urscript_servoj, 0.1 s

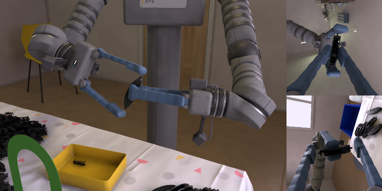R joints 33 19 -22 87 103 -74 -141, 639 -27 228, 32 88 -34, 20 -41 -89, 93. L joints 42 7 -19 49 143 -98 105, 634 -11 226, 0 -100 8, 98 1 21, 15. Camera 1203 93 436, -92 -14 -35, -15 99 0
servoj([0.5772, 0.3357, -0.3917, 1.5193, 1.7960, -1.2829, -2.4570]) # right
rq_move(64) # right
servoj([0.7315, 0.1305, -0.3248, 0.8551, 2.4922, -1.7089, 1.8337]) # left
rq_move(225) # left

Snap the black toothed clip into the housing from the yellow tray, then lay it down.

servoj([0.5786, 0.3544, -0.3839, 1.5293, 1.8157, -1.2939, -2.4503]) # right
rq_move(53) # right
rq_move(255) # left
